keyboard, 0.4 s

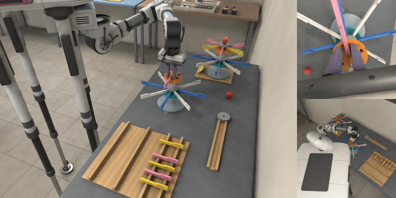R 102 543 885, 3 100 7, -92 0 39, 20. Base. Camera 1538, 0 61 79, 100 1 0

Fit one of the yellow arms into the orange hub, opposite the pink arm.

> a13 r28 s55 k1 q17
